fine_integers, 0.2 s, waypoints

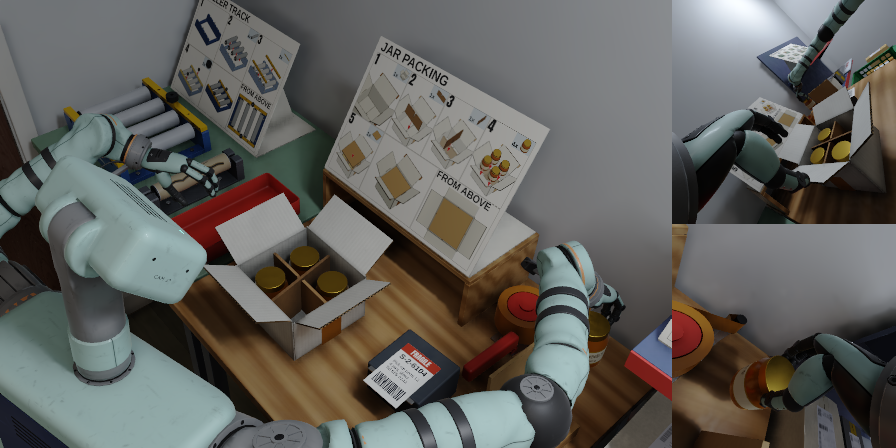R 674 -417 140, -3 -8 -100, 86 -50 2, 49, tips 13 9 105, 17 71 105, 3 72 105. L 456 270 243, 21 -46 -86, -36 78 -50, 56, tips 13 -5 104, 18 -73 105, 4 -74 105. Base. Camera -212 -504 1084, 60 42 -68, 57 -82 0
67351,-41653,14026,26719,15378,-993,4933,1264,943,10462,1745,7107,10549,330,7165,10539,45589,26997,24316,-6316,28641,-7730,5590,1264,-503,10408,1776,-7334,10513,350,-7370,10529,0,0,0

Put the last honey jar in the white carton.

66792,-37854,17776,25927,16628,-963,3449,1727,5340,8856,1671,4078,9773,404,5501,10149,45568,27055,24305,-6321,28638,-7739,5611,1279,-480,10407,1777,-7343,10486,348,-7401,10525,-2,10,1
